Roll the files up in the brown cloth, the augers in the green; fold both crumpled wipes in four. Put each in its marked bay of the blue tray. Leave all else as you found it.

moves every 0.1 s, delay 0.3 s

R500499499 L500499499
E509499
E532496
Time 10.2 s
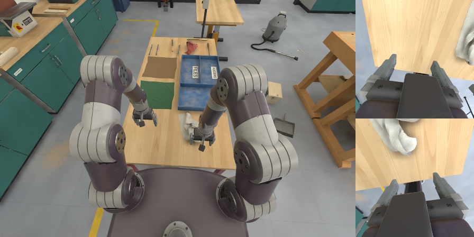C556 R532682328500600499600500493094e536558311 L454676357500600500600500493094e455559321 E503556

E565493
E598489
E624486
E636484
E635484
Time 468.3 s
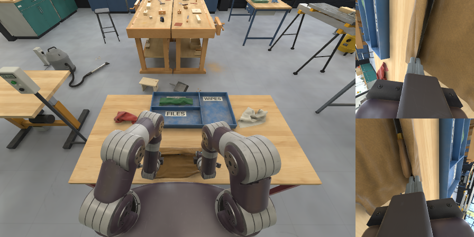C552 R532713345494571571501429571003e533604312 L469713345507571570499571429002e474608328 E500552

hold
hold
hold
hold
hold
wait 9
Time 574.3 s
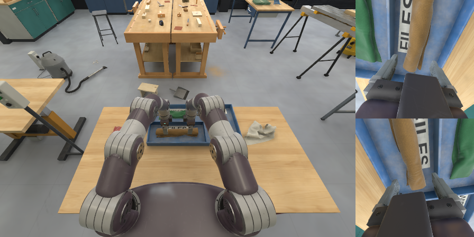C552 R522703387500600501501499600088e532597338 L477703388500600500500500400088e468598337 E500552

R539487489 L463487490
R532489491499500499500 L470489492
R523492494 L478492493
R512496496 L488495496
R504499498
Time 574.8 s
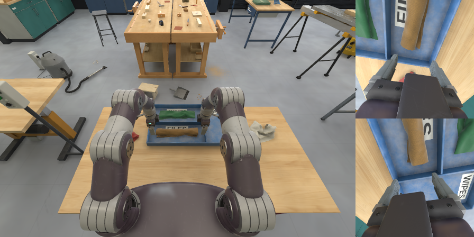C552 R543696382499600501501499600088e545586336 L457696383501600500500500400088e455587335 E500552

hold
hold
hold
hold
hold
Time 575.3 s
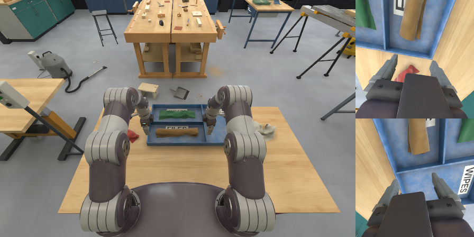C552 R550694380500600500501500600088e548584335 L451694381500600500500500400088e452585334 E500552

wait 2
B501503503
B503513511
L499500499 B505527523
B506541534
B508551543
B509557548
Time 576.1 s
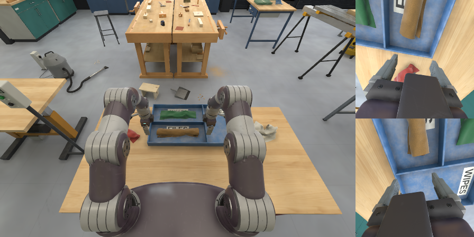C552 R549695381499600500501500600088e546584336 L450694381500600500500500400088e449585335 E500552

B509559550
B508558549
B508552545
B507543537
B505530527
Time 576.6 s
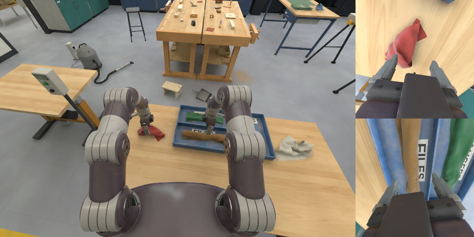C552 R549695380500600500501500600088e544584336 L451695381501600500500500400088e447585333 E500552

B503517515
hold
hold
R502499499
hold
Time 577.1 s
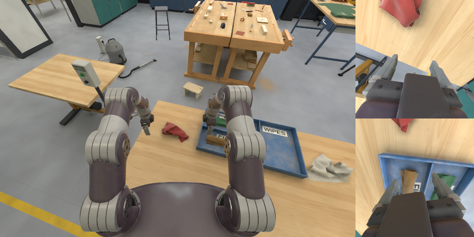C552 R551694380501600500501500600088e551584335 L453695381501600500500500400088e455585334 E500552

hold
hold
hold
hold
R492501496500502500460
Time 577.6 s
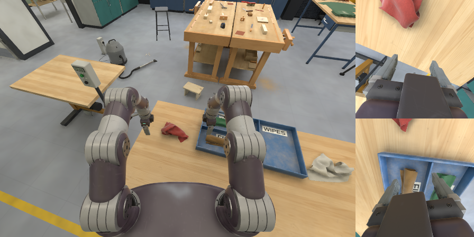C552 R550694380500600500501500600088e548584335 L451694381500600500500500400088e452585334 E500552

R481502494500504500460
R470504491500506500460
R463505489500507500475
R459505488500508500500
R459506488501508501500
